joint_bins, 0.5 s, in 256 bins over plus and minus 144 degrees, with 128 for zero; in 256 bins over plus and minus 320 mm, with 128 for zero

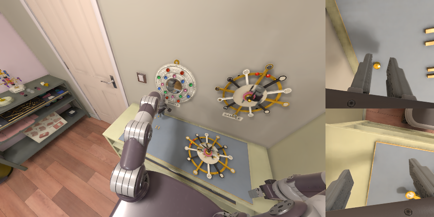R joints 41 18 29 115 1 17 -62, 293 -389 916, 0 0 -100, -34 94 0, 94. L joints 13 59 19 49 0 46 54, 608 315 877, 11 3 -99, -91 39 -9, 26. Torso joints 731. Base. Camera 17 33 1609, 64 29 -71, 41 -91 0

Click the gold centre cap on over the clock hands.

128 128 128 128 128 128 128 254 131 134 124 122 129 131 125 72 128 128 128 128
